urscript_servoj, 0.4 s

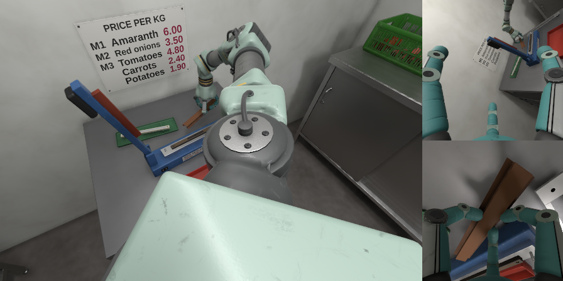R joints 80 83 -124 56 -79 63 -33, 277 -735 64, 0 1 -100, -94 35 1, 29, tips 0 -25 133, 18 11 132, -18 11 132. L joints 90 52 -94 106 -15 48 141, 459 45 444, -9 -99 -7, -91 11 -41, 142, tips 0 82 147, 71 -41 147, -71 -41 147. Torso joints 479. Base. Head -73 51. Camera 48 -75 690, 19 -60 -77, -95 -30 0
servoj([1.3900, 1.4550, -2.1708, 0.9752, -1.3709, 1.1006, -0.5798]) # right
rq_move(203) # right
set_thumb([0.000, -0.025, 0.133]) # right
set_index([0.018, 0.011, 0.132]) # right
set_middle([-0.018, 0.011, 0.132]) # right
servoj([1.5723, 0.9100, -1.6466, 1.8462, -0.2645, 0.8425, 2.4672]) # left
rq_move(0) # left
set_thumb([0.000, 0.082, 0.147]) # left
set_index([0.071, -0.041, 0.147]) # left
set_middle([-0.071, -0.041, 0.147]) # left
set_torso([0.479])
set_base([0.000, 0.000, 0.0000])
set_head([-1.2671, 0.8840])

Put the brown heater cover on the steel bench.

servoj([1.1067, 1.2905, -2.1260, 0.6547, -1.0121, 1.0645, -0.8850]) # right
rq_move(230) # right
set_thumb([0.000, -0.022, 0.131]) # right
set_index([0.016, 0.008, 0.131]) # right
set_middle([-0.016, 0.008, 0.131]) # right
servoj([1.5727, 0.9122, -1.6460, 1.8502, -0.2640, 0.8410, 2.4672]) # left
set_base([0.000, 0.000, 0.0001])
